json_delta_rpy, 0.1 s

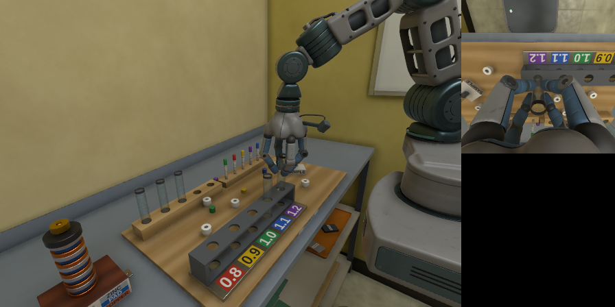R 394 35 146, 5 2 -100, 73 68 5, 19, tips 0 -18 157, 19 0 157, 0 19 157, -19 0 157. Base. Camera 131 575 424, 59 -72 -36, -78 -62 -6

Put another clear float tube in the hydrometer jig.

{"arm": {"position": {"x": 0.9, "y": 0.6, "z": -2.2}, "rotation": {"roll": 0.0, "pitch": 0.8, "yaw": -0.1}, "grip": 0.02}}
